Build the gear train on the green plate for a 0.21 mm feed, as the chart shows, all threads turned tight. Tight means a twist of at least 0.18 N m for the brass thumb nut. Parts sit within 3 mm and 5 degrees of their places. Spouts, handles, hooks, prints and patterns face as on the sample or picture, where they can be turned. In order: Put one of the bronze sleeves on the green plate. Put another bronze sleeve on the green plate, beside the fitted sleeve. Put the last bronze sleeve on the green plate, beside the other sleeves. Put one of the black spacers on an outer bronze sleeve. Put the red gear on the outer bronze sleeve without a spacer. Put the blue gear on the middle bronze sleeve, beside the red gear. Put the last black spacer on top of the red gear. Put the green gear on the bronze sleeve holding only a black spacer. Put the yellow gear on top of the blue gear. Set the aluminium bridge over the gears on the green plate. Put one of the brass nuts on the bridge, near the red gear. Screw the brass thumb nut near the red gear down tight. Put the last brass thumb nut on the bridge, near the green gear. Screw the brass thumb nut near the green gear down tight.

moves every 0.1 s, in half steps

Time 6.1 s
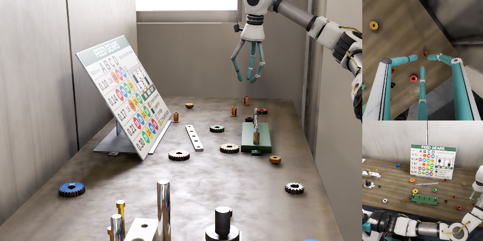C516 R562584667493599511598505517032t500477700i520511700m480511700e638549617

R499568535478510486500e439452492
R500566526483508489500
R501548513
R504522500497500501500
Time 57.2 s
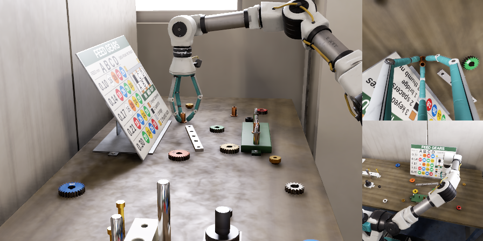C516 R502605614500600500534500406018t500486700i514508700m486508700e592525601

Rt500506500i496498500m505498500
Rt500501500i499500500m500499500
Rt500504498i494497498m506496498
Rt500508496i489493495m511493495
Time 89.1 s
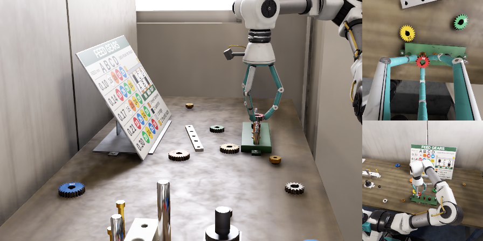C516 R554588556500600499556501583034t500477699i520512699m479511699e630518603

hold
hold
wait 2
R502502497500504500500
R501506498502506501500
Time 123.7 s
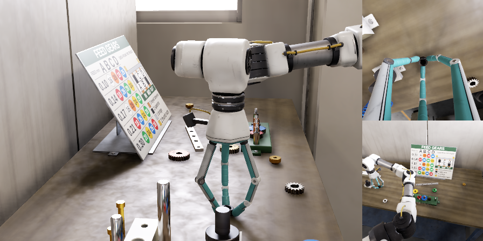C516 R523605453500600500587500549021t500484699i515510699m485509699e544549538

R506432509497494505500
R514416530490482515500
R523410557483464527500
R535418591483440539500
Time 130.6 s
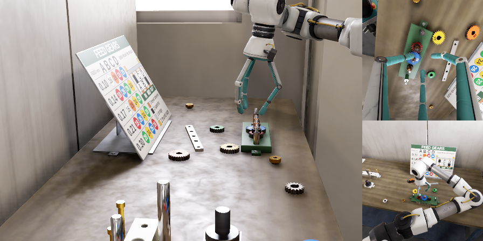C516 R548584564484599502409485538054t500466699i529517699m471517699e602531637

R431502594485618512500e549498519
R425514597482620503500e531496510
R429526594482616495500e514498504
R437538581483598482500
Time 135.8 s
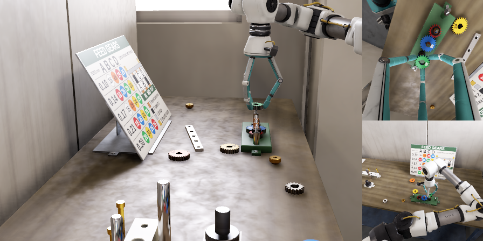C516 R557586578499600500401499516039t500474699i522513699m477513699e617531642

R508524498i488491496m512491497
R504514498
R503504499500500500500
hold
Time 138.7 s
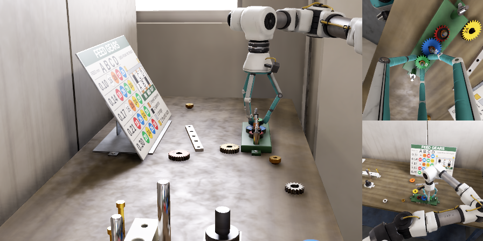C516 R557597578500600500400500508038t500475699i521511699m476513699e618530642

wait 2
R503500499t500505499i494498499m507495498
Rt500499500i500499500m501500500e503510502
Ri501500500m499500500
R503496499t500498500i501501500m499501500
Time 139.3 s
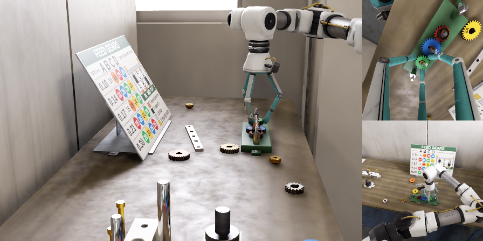C516 R557598578500600500400500508041t500473699i522511699m474513699e618531643

R503486499t500498500i502502500m498501500
R501470498t500497500i502502500m498501500
R501448498t500492500i509506500m493504500
R500434496501500503500t500491500i509506500m494504500
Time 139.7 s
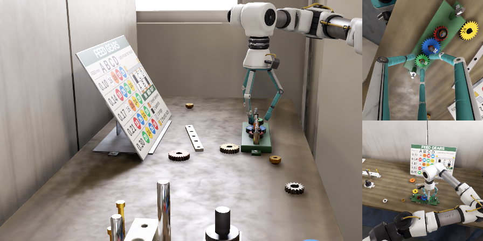C516 R557594578500600500400500508049t500469699i526514699m471515699e617531642

R497438486502506511500m496504500
R490452470506514520500
R476470447505528527500
R462480426501540529500e433506479
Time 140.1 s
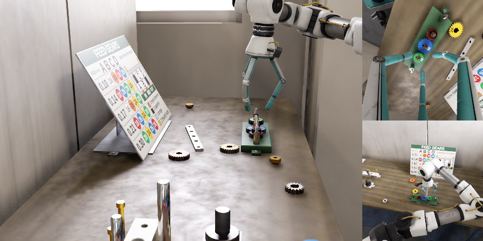C516 R554585574491600502402490515062t500462699i532519699m467519699e614530641

R444492405493554522500e400506463
R432502391487560513500e378512449
R427514390483562501500
R432526398485556490500
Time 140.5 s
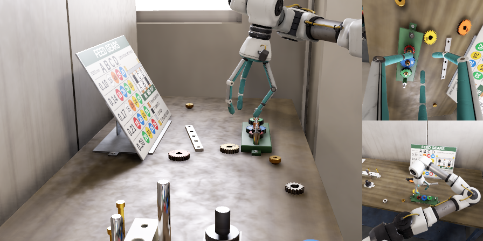C516 R542585557482598502413483547062t500462699i533519699m467519699e594532633

R444540417491548477500
R455548436495536471500
R472550461497522475500
R488540481498512485500
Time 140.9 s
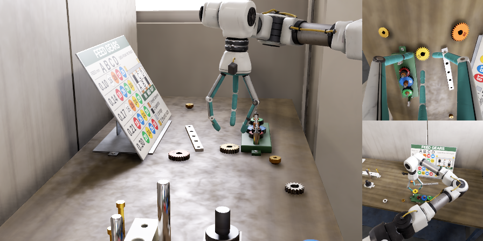C516 R534593545498600501426498567062t500462699i533519699m467519699e577535622

R499522494
hold
hold
hold
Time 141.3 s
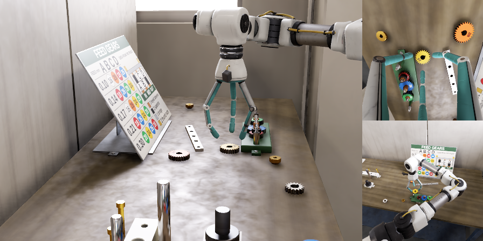C516 R534596544500600500427500569062t500462699i533519699m467519699e576536621

hold
R503510499
R503524499500498500500
R503542499500496500500
R503550499
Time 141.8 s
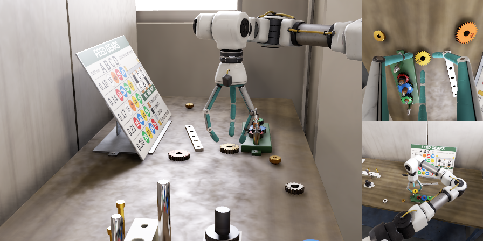C516 R534600544500600500427500568062t500462699i533519699m467519699e576536621

R503544499
R503530499
hold
R503504499
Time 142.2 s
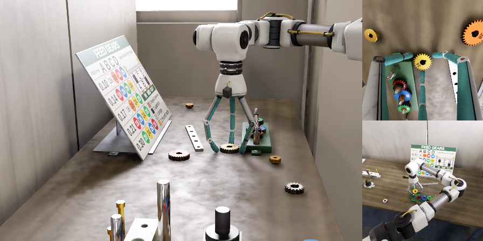C516 R534606544500600500426500567062t500462699i533519699m467519699e577536622

hold
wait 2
Rt500504501i496498501m504498501
hold
Rt500504500m504498500
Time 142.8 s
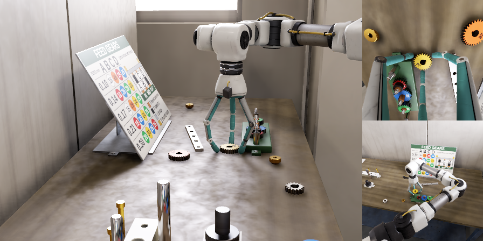C516 R534606544500600500426500567058t500465700i531518700m468518700e577536622

Rt500505500i495497500m505497500
Rt500505500i495497500
Rt500505500m504497500
Rt500501500i499499500m501499500
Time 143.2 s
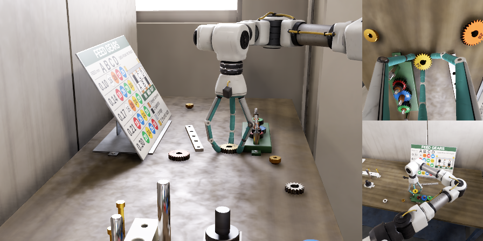C516 R534606544500600500426500567050t500470700i528516700m471517700e577536622

Rt500504499i494496499m506496499
Rt500509498i488493497m512493497
Rt500511497i484491496m515491496
R503492499
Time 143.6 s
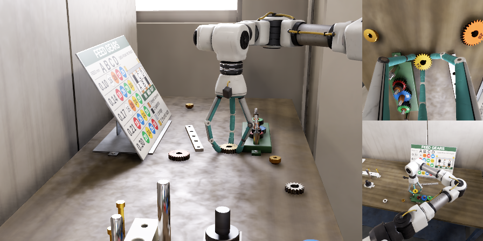C516 R534606544500600500426500567047t500472699i527515699m473516699e577536622

R503478499i486492496
R504456500499504502500i486492496
R506432502500514504500i487491496
R514420509500536507500
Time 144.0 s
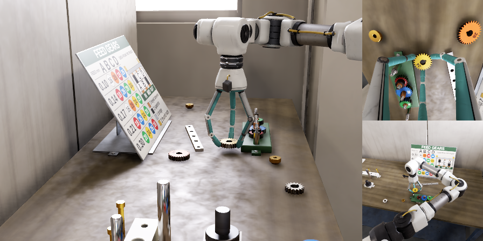C516 R534601544499600500428499569047t500471699i526516699m474516699e577536622

R519422514498566511500
R526434519494594513500
R530446524491612514500
R531456526491622511500
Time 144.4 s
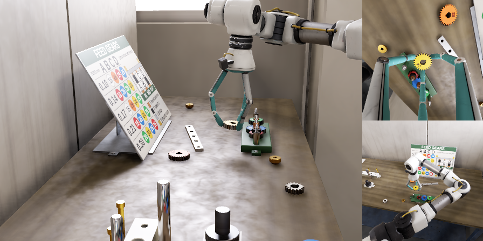C516 R536589547492600499468498595047t500471699i526516699m474516699e581533626

R531466526489626507500e535498527
R531474526489628502500e534496524
R529478525487628501500e533498523
R530482528487628499500e534496521
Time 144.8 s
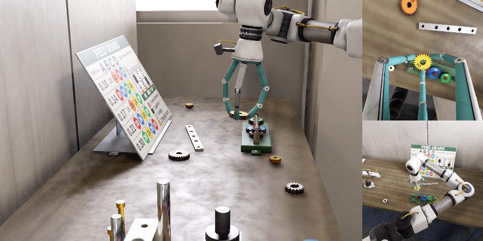C516 R541585552488599500541504591047t500471699i526516699m474516699e587533629

R528484527487628499500
R528486527487626499500
R529490525488626500500i488490496
R529492525487626501500
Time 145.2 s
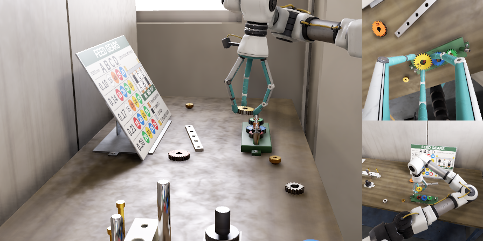C516 R545583557489599501592510538047t500471699i526515699m474516699e592532633

R531494526487628501500e544494523
R530496528487628499500e546498524
R528498527488628497500e541500521
R526502526488626493500
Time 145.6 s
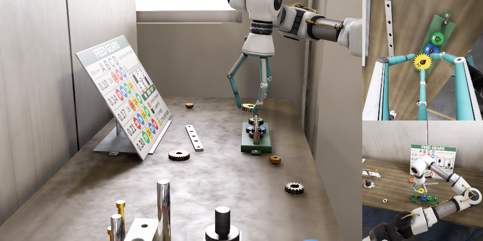C516 R550583562490600501592510463047t500471699i526515699m474516699e599531636

R524506525490624489500
R523510524491612487500
R518514521494594487500e527492510
R515520514498568489500i487491496m511492497e523498512
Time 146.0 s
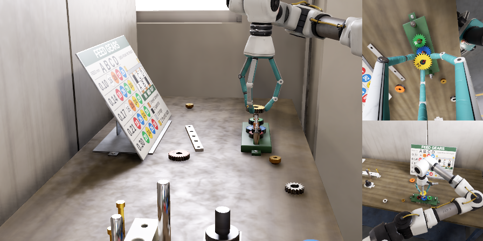C516 R554585566497600500549502413047t500471699i526515699m474516699e604529638

R509526508499540494500
R505524503499518497500
R504514500
hold
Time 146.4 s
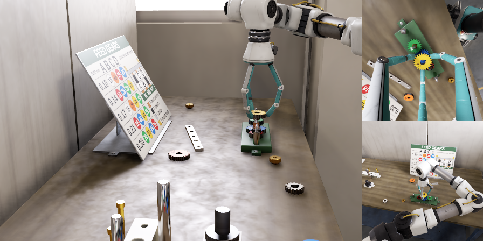C516 R555589567501600500532500405047t500471699i526515699m474515699e606529639

hold
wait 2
R503502499
R503510499
R503518499
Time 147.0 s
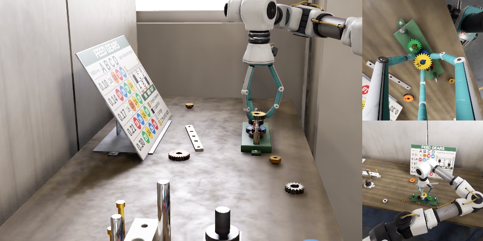C516 R555590567501600500532500405047t500471699i526515699m474515699e606529639

R503520499
R503520499
R503516499
R503510499m511491497
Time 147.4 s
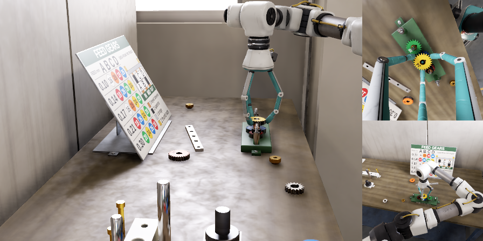C516 R555594567501600500532500405047t500471699i526515699m474515699e607529639

hold
hold
hold
R503498499t500506499i494495499m506496499
R503500499t500501500i500500501m501500500
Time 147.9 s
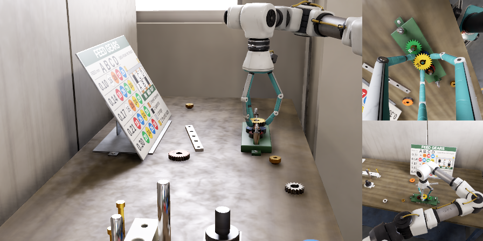C516 R555595567501600500532500405047t500470699i526515699m473515699e607529639

Rt500499500i501500500m499500500
R503496499t500498500i501501500m499500500
R503490499t500497500i501501499m498500500
R503484499t500497500i502501500m498501500
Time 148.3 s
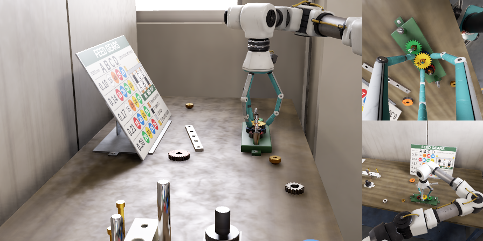C516 R555595567501600500532500405051t500469699i528516700m472516699e607529639

R503480499t500496500i503502500m497502500
R503480499
Rt500498500i502501500
R503492499
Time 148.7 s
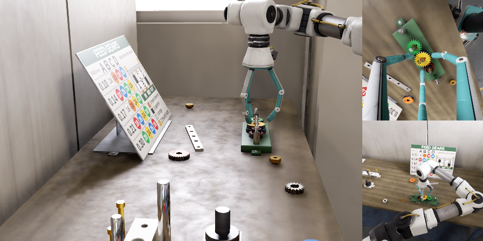C516 R555592567501600500532500405058t500465699i531518700m469517699e607528639

Rt500499500
hold
hold
R504484498t500504500i496497500m504498500
R503472499501500503500
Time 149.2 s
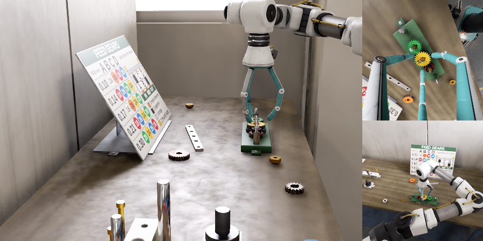C516 R555591567501600500532500405054t500466699i529517700m471517699e606528639

R496462500502494508500t500504500i495497500m504498500e502506501
R487462499504482517500t500501500i498499500
R469468500507464526500t500505499i493496498m507496498
R450476501513446532500t500501500i499500500m502499500
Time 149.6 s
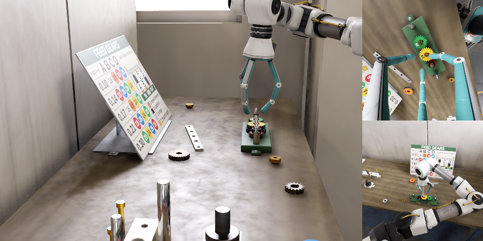C516 R551585568490599502544506410043t500471699i523513699m476513698e606529639

R424484504516424527500t500502500i497498500m503499500
R401492506520406517500t500500501i502502501m498502501e468506487
R386500508523396508500e453506480
R380510510523392501500e445508475
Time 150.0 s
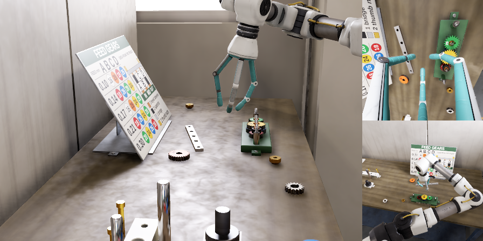C516 R533584569479598504583520448044t500471700i524514699m475515699e601530637

R386518508519396493500m499500500e440512472
R393528508513404482500i501500500
R410538507506422471500
R430546506501440465500
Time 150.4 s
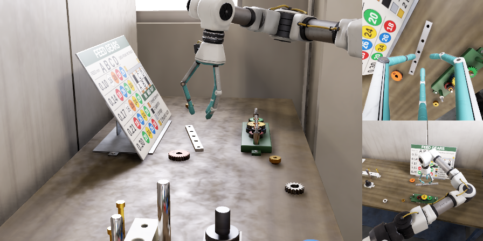C516 R515590570490600501600510499045t500471700i525515700m475515699e589532630

R458544502498462473500
R483536501498480485500
R499520502
R504508500
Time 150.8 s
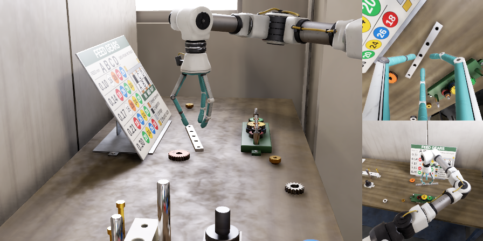C516 R512596571501600500599499512045t500471700i525515700m475515699e582534626

hold
hold
hold
R503508499
R501522498
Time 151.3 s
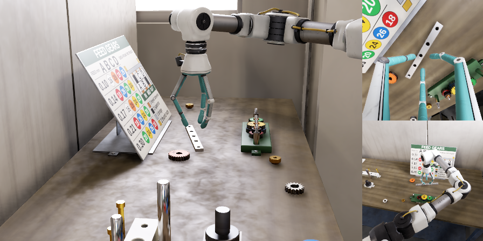C516 R512597571500600500599500512045t500471700i525515700m475515699e582534626

R503540499
R502548501
R502544501
R503530499
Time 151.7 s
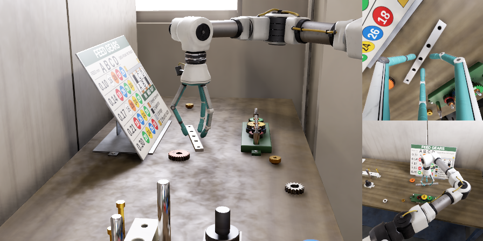C516 R512605571500600500599500512045t500471700i525515700m475515699e582534626

hold
hold
R503500499
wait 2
Rt500505500i496498500m504498500
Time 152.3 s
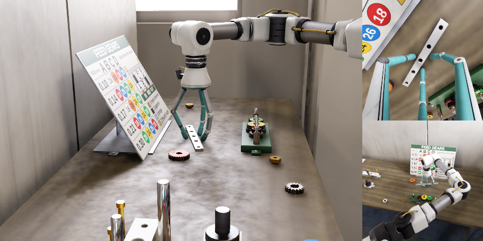C516 R512606571500600500599500512045t500471700i526514699m475515699e582534626

hold
Rt500505500m504498500
Rt500505500i496498500m504498500
Rt500505500i496498500m504498500
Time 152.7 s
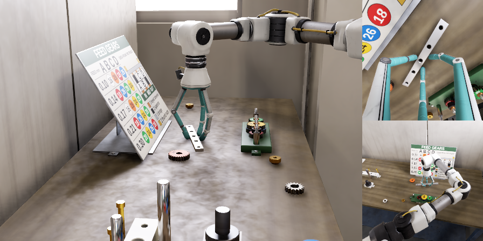C516 R512606571500600500599500512035t500477700i522512699m479512699e582534626

Rt500505500m504498500
Rt500501500i496498500m504497500
Rm499500500
Ri496497500
Ri496497500
hold
Ri496497500
Rt500505499i496497499m505497499
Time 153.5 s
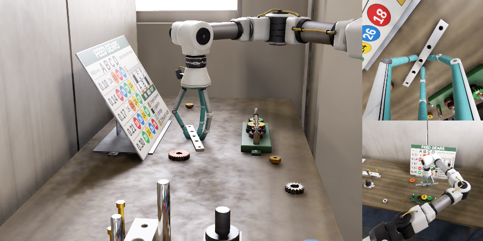C516 R512606571500600500599500512031t500478700i517511700m480512699e582534626

Rt500509497i490494497m510494497
Rt500513496i486491495m514491495
Ri488491495m510492496
R504494498i492490496m506492497
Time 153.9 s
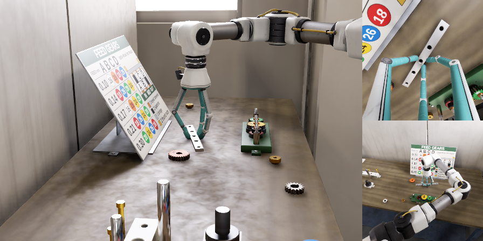C516 R512607571500600500599500512021t500479699i511510698m488510697e582534626

R504488498i492491496m507493497
R504480498t500512497
R503470499
R503464499
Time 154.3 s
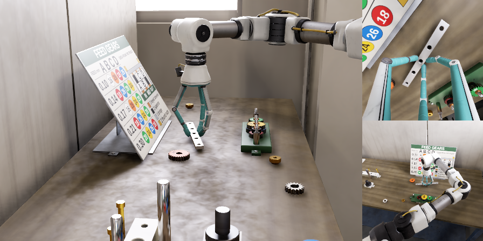C516 R512604571500600500599500512020t500479699i510510698m489510697e582534626

R503460499
R504458498
R507452500502502501500i494491498m505492498
R517442499
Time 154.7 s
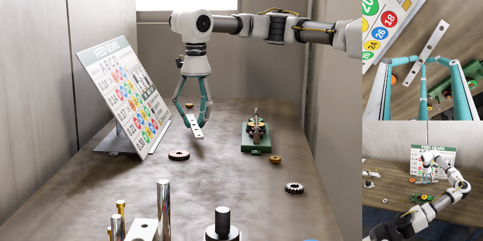C516 R512597571500600500599500511020t500479699i510510698m489510697e582534626

R530432498502504501500
R553426495500508500500
R575430493500512500500
R594440490500516500500
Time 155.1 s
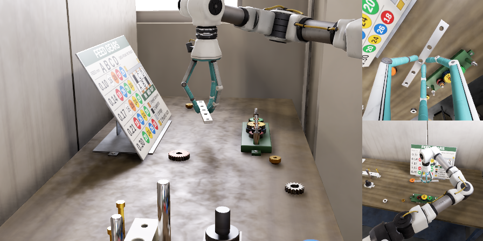C516 R521585570499600500600501506020t500479699i510510698m489510697e585532628

R605452491500518500500e547494530
R611464489498518499500i495490497e554496531
R615476490499518497500e556496531
R613488489499518497500e561494534
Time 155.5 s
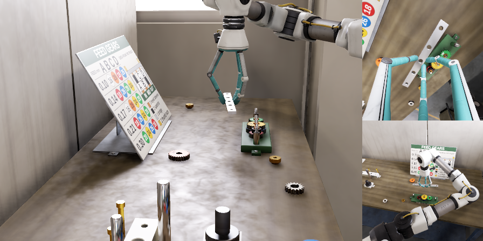C516 R539580568499600500600501495020t500479699i510509698m489510697e594531633

R608498490499518497500e558492527
R594508490498516499500m504492498e558498527
R575518493499512497500e550496522
R551522494e537498516
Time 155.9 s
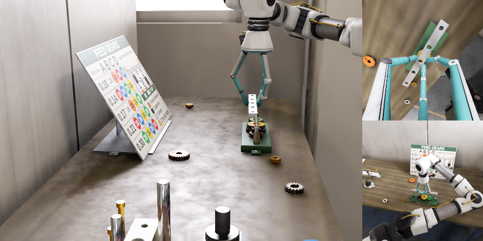C516 R555582567499600500599501487020t500479699i510509698m489509698e603530638

R528520497501504498500
R513514499
hold
R503502499t500513496i495489496m504491497
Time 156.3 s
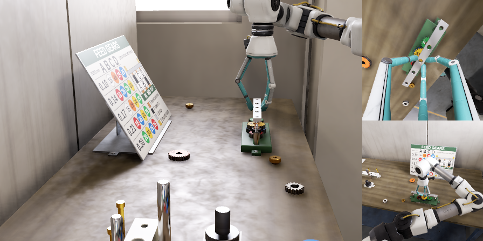C516 R557585567500600501599500485020t500479699i510509698m489509698e605530639

hold
hold
Ri496490497m503492498
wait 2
R503502499500498500500
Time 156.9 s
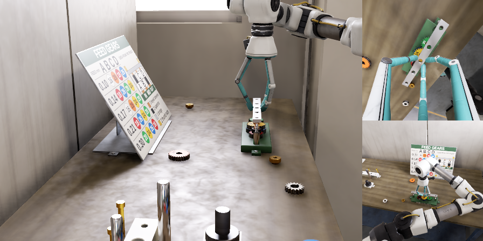C516 R557585567500600500599500485020t500478699i510509698m489509697e605530639

R502508501
R503512502
R503512502499498502500
R503508499
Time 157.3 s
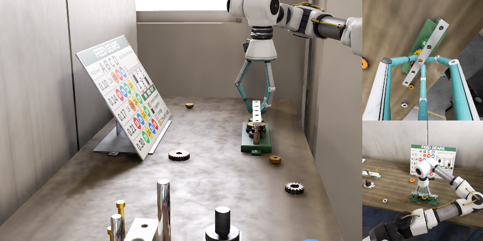C516 R557587567500600500599500487020t500478699i510509698m489509697e606530639

hold
hold
Ri497490498m502492498
hold
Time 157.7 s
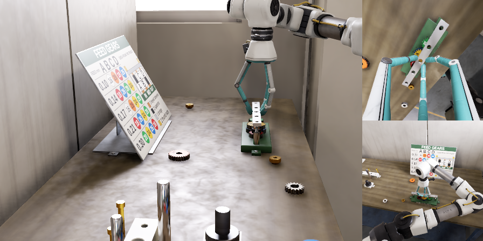C516 R557588567500600500599500487020t500478699i510509698m489509697e607530639

hold
R504500500
R504504500
R504508500
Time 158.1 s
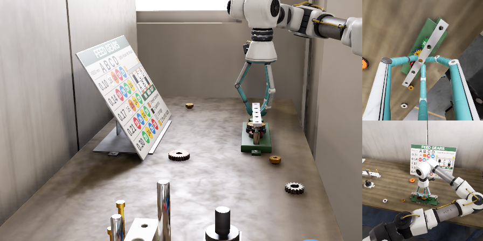C516 R557588567500600500599500487020t500478699i510509698m489509697e607530639

R503508499
R502508497
R502508497
hold
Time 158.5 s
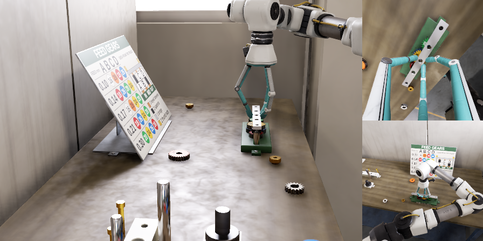C516 R557590567500600500599500487020t500478699i511509698m489509697e607529639

R503500499
hold
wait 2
R503502499
R503508499
